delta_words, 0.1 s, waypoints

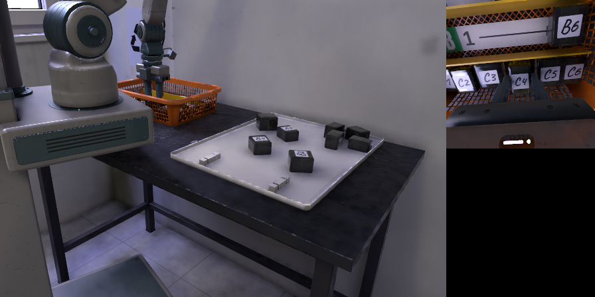R -225 320 1188, 0 100 0, 82 0 -57, 37. Base. Camera 379, 1 38 92, 100 -3 0

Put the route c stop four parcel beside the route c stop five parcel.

R left 2 down 17 away 1 cw 1 tipleft 1 close 3 B500500500
